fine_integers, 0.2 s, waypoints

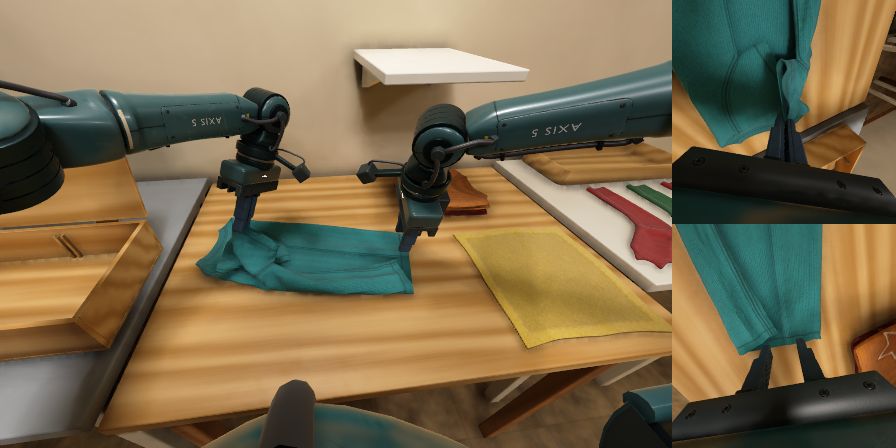R 447 -186 858, 18 -1 -98, 97 -16 18, 34. L 507 114 871, -27 35 -90, -80 44 41, 3. Base. Head -8 40. Camera 113 -12 1187, 76 -11 -64, -14 -99 0
44704,-18610,85782,22924,19507,1980,3432,50699,11406,87072,14726,-26156,-6926,266,0,0,0,-1386,7000

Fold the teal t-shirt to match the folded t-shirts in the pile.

44703,-18626,85772,22930,19510,1982,3433,51810,11125,85906,13761,-26128,-7008,367,-23,3,1,-1375,7024
